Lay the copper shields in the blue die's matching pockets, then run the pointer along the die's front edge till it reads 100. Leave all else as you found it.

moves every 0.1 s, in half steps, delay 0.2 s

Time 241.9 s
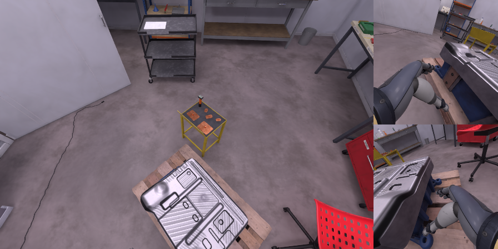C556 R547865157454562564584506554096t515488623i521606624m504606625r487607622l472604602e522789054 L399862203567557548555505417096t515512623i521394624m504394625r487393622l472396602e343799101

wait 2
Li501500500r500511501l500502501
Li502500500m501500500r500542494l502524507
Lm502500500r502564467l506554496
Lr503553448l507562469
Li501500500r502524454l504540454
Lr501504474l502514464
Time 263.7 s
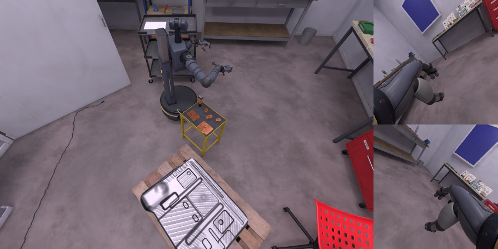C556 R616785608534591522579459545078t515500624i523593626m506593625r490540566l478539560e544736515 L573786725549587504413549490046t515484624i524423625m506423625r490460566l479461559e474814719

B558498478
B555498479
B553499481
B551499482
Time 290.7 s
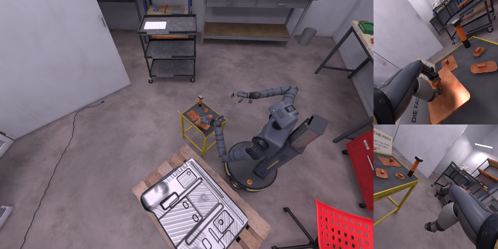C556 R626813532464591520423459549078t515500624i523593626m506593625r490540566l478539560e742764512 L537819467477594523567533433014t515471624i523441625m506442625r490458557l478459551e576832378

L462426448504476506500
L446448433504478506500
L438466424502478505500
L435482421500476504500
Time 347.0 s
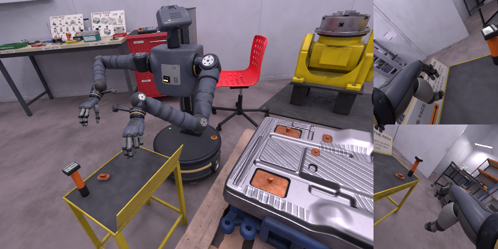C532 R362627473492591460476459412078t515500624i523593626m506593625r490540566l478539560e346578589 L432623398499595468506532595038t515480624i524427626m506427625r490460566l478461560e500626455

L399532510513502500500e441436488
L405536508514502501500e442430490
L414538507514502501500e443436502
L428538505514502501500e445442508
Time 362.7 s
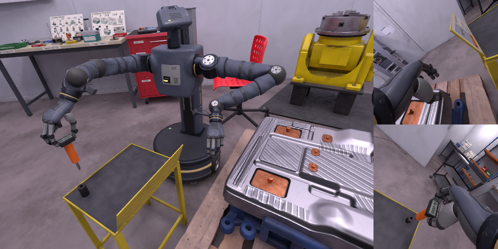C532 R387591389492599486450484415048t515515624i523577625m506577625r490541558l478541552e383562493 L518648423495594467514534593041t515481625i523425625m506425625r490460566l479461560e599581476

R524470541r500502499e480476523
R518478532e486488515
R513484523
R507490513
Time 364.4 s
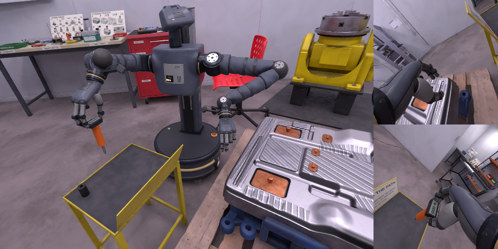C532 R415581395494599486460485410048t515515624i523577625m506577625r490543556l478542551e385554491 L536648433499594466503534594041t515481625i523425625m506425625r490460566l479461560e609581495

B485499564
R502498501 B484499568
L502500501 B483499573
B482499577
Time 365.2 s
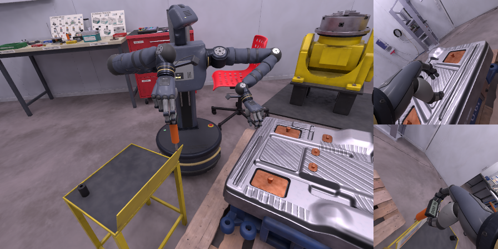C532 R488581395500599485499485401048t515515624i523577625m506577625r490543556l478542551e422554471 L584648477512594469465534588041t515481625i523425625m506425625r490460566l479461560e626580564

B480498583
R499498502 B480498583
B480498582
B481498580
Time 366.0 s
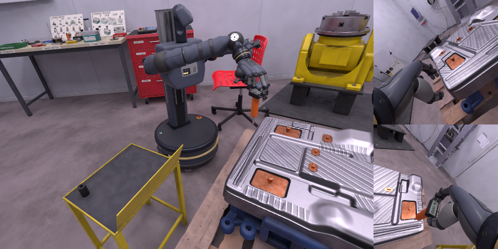C532 R568581435507599486548485413048t515515624i523577625m506577625r490543556l478542551e474554468 L612648553526594479427534560041t515481625i523425625m506425625r490460566l479461560e607580649

R498498499 B485499561
B486499557
B488499552
B489499546
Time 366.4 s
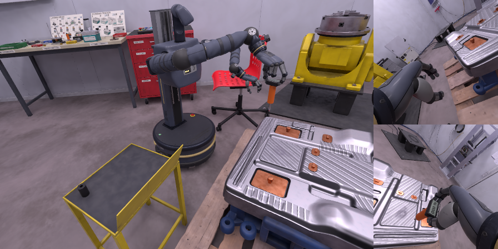C532 R593581462510599488564485425048t515515624i523577625m506577625r490543556l478542551e494554475 L612648587530594484416534543041t515481625i523425625m506425625r490460566l479461560e587580680

R498500499 L500500497 B490499540
R497500498 B492499533
B494499526
L501500498 B496499520
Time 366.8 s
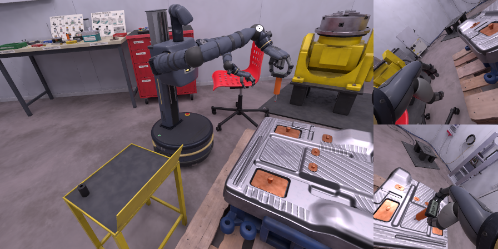C532 R608581484512599490575484435048t515515624i523577625m506577625r490543556l478542551e507554482 L607648610532594489411534530041t515481625i523425625m506425625r490460566l479461560e570581698

B497499513
R498498499 L500500497 B498499506
hold
hold
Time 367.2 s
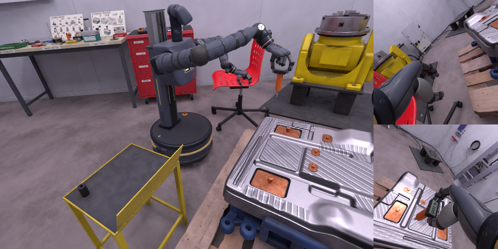C532 R613581494512599491579484440048t515515624i523577625m506577625r490543556l478542551e512554486 L604648620532594491409534525041t515481625i523425625m506425625r490460566l479461560e561581706

hold
hold
R503508510500498500500 B500500500
R505520519
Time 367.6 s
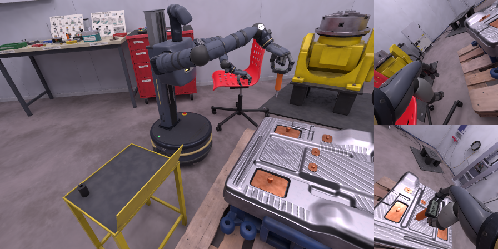C532 R613581494512599491579484440048t515515624i523577625m506577625r490543556l478542551e512554486 L604648620533594491409534525041t515481625i523425625m506425625r490460566l479461560e561581705

R511532531500494500500
R515542542500490500500
R518556555500486500500
R521564562500482500500
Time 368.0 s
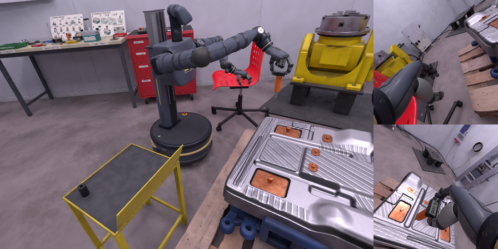C532 R614586499513599491581485443048t515515624i523577625m506577625r490543556l478542551e514556487 L604648620533594491409534525041t515481625i523425625m506425625r490460566l479461560e561581705

R521568564502480501500e519528515
R521570564503480500500
R520572566501480498500
R519572563500478500500
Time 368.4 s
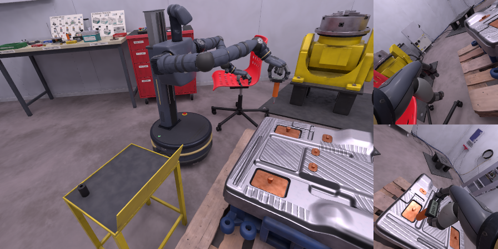C532 R620603515513599494589485457048t515515624i523577625m506577625r490543556l478542551e519565491 L604648620532594491409534525041t515481625i523425625m506425625r490460566l479461560e561581705

R520574559502478501500
R520574553502482501500
R515570542500486500500e515534519
R510564533501488498500e509530515
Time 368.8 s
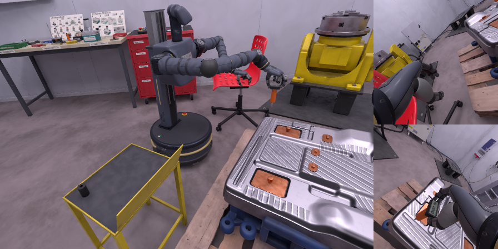C532 R624620528513599496595486471048t515515624i523577625m506577625r490543556l478542551e524575496 L604648620533594491409534525041t515481625i523425625m506425625r490460566l479461560e561581705

R505556519501492498500e505530509
R503546510500496500500e502528507
R501534506500498500500e502520504
R500522503e500512503
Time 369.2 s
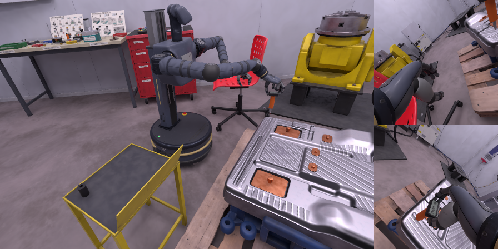C532 R626632533514599498596486477048t515515624i523577625m506577625r490543556l478542551e526580498 L604648620532594491409534525041t515481625i523425625m506425625r490460566l479461560e561581705

Re502502501
R500500500
hold
hold
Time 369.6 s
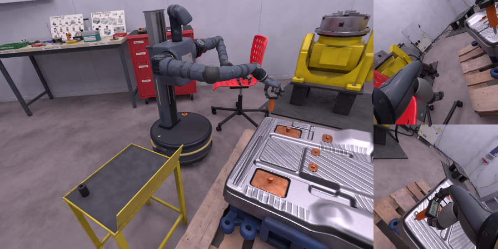C532 R626636533514599498596486477048t515515624i523577625m506577625r490543556l478542551e526583499 L604648620532594491409534525041t515481625i523425625m506425625r490460566l479461560e561582706

hold
hold
R491500485500502500500
R482500471500504500500
R471500455500508500500
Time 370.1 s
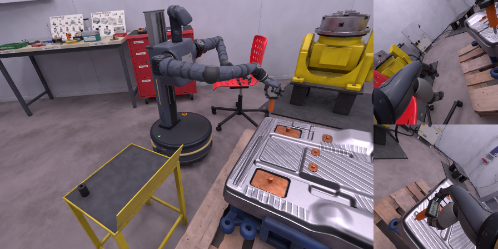C532 R626636533514599498596486477048t515515624i523577625m506577625r490543556l478542551e525583498 L604648620532594491409534525041t515481625i523425625m506425625r490460566l479461560e561582706

R463500446500510500500
R456498436500510500500e459496448
R454498429500510500500e453488446
R454498429500512500500
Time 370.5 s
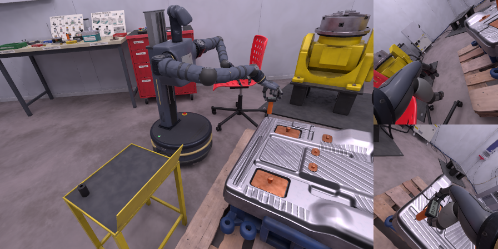C532 R620636524514599497595486472048t515515624i523577625m506577625r490543556l478542551e521583491 L604648620532594491409534525041t515481625i523425625m506425625r490460566l479461560e561582706

R454500429502512501500
R454498429502512501500
R454498429499512502500
R453500430499512502500e450492464
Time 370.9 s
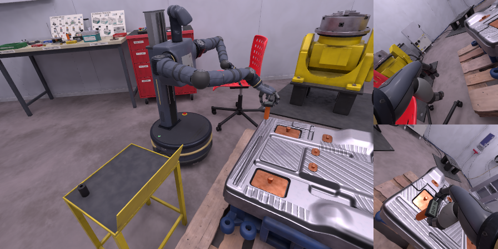C532 R610636508514599496592486464048t515515624i523577625m506577625r490543556l478542551e510582480 L604648620532594491409534525041t515481625i523425625m506425625r490460566l479461560e561582706

R453500430500512500500e450494466
R454498429500510500500e444496467
R454498429500510500500e445498470
R454500429500512500500e447498474
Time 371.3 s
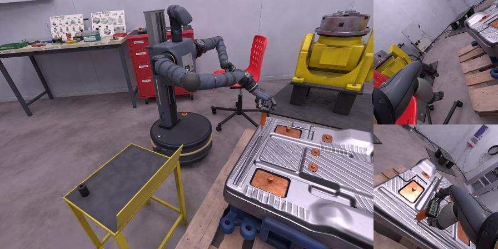C532 R600636492513599494588486455048t515515624i523577625m506577625r490543556l478542551e498581471 L604648620533594491409534525041t515481625i523425625m506425625r490460566l479461560e561581706

R454500429500512503500e447498477
R454496429500512500500e452496480
R454500429500512500500e451496482
R454498429500512500500e449492484
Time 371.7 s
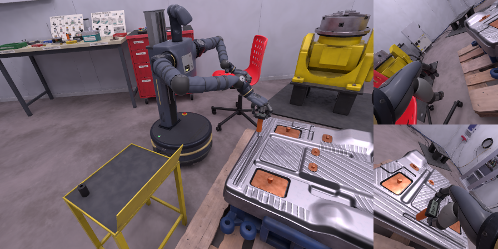C532 R589636476512599493584486448048t515515624i523577625m506577625r490543556l478542551e486581465 L604648620533594491409534525041t515481625i523425625m506425625r490460566l479461560e561581706

R454498429499512502500
R453500430499512502500
R454500429500512500500
R452500428500512500500
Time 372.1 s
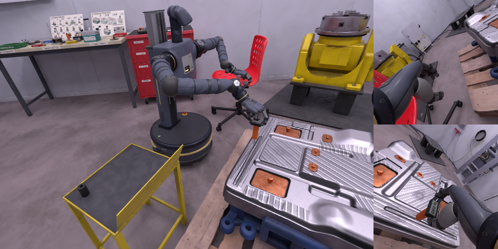C532 R579636460512599492579486441048t515515624i523577625m506577625r490543556l478542551e475580462 L604648620532594491409534525041t515481625i523425625m506425625r490460566l479461560e561582706

R452498428500512500500
R454498429500512500500e458494495
R454498429500512500500e467492497
R454498429500512500500e464494497
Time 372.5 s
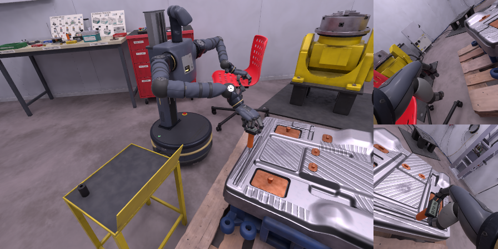C532 R567636442511599491573486433048t515515624i523577625m506577625r490543556l478542551e463580459 L604648620533594491409534525041t515481625i523425625m506425625r490460566l479461560e561582706

R453500430500512500500
R454498432500512500500
R454496429500512500500
R454500432500512500500
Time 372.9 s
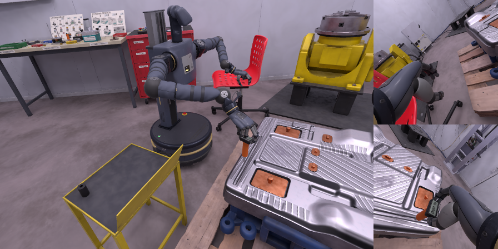C532 R557636426510599490566486426048t515515624i523577625m506577625r490543556l478542551e455579459 L604648620532594491409534525041t515481625i523425625m506425625r490460566l479461560e561582706

R458500437498510499500
R464498445497508500500
R471498455500508500500
R479498468500506500500t502516498i500494500m500493499e498494499
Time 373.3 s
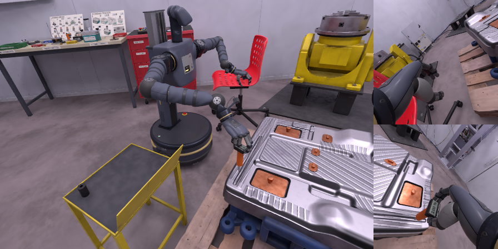C532 R547636412509599489560486421048t515515624i523577625m506577625r490543556l478542551e451580459 L604648620533594491409534525041t515481625i523425625m506425625r490460566l479461560e561582706

R484498478500504500500
R491498488
R497500498
hold
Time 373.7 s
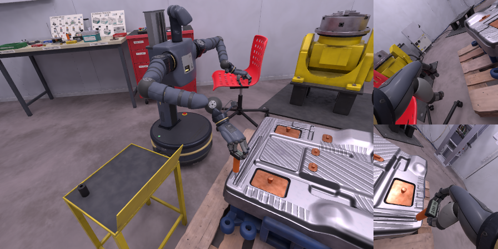C532 R543636405509599489557486419048t516515624i524578626m506578626r490543556l478542551e450579459 L604648620533594491409534525041t515481625i523425625m506425625r490460566l479461560e561581706

hold
hold
R500484500
R497468500
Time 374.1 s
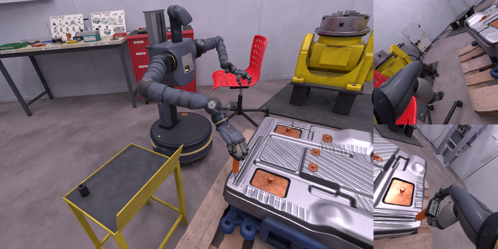C532 R543636405509599489557486419048t516515624i524578626m506578626r490543556l478542551e450579459 L604648620533594491409534525041t515481625i523425625m506425625r490460566l479461560e561581706

R484450498500502500500
R469438494500504500500
R450428489500506500500
R435424485500508500500
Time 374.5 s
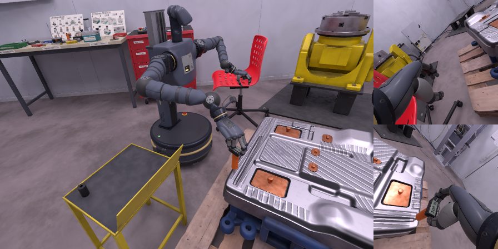C532 R541628404509599489556486418048t516515624i524578626m506578626r490543556l478542551e448578459 L604648620532594491409534525041t515481625i523425625m506425625r490460566l479461560e561581706

R425428482500508500500t500515498i499492499m499492498
R422432483500508500500
R418436482500510500500
R416438481500510500500
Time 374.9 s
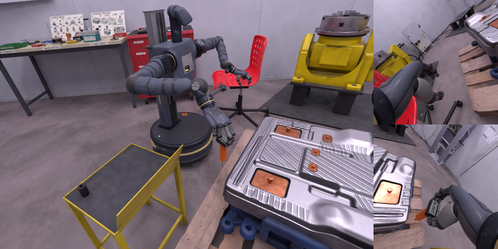C532 R524610400508599488550486415048t516515624i524578626m506578626r490543556l478542551e435575462 L604648620533594491409534525041t515481625i523425625m506425625r490460566l479461560e561581706

R415440482502510501500
R415442482502510501500
R413442481500510500500
R412444480499512502500
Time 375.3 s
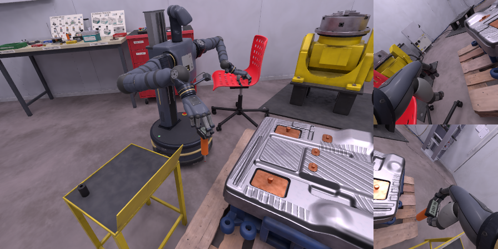C532 R507598397507599488544486411048t515515624i523578626m506578625r490543556l478542551e427574464 L604648620533594491409534525041t515481625i523425625m506425625r490460566l479461560e561581706

R411448481499514502500
R409454483500514500500
R404462484500516500500
R400470486500516500500
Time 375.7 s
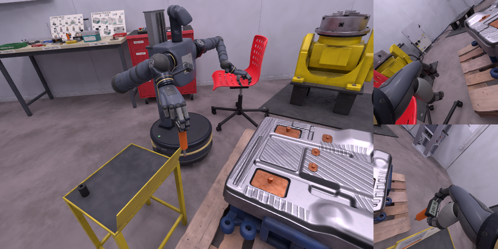C532 R487587392506599487535485408048t515515624i523578626m506578625r490543556l478542551e419575468 L604648620533594491409534525041t515481625i523425625m506425625r490460566l479461560e561581706

R399482487500518500500
R397492489500520500500e470516520
R396498490500522500500e473520519 Le499502502
R396504490499524502500e474520520
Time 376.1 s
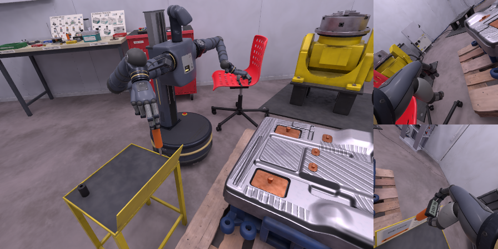C532 R465581389505599486523485404048t515515624i523578626m506578625r490543556l478542551e412576472 L604648620532594491409534525041t515481625i523425625m506425625r490460566l479461560e561581706

R398508492499526502500
R396512493502526501500
R396512493502526501500
R398512492499526502500
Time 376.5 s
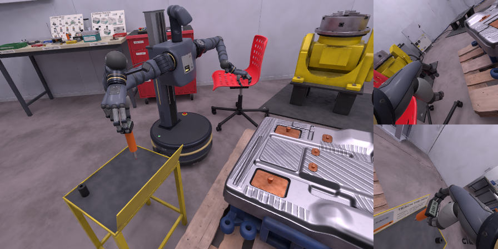C532 R438583387502599486502486401048t515515624i523578626m506578625r490543556l478542551e404582477 L604648620533594491409534525041t515481625i523425625m506425625r490460566l479461560e561581706

R398514492499528502500t499515498m501492499
R398514492500530500500
R398516492500530500500
R398520492499530502500e492508507
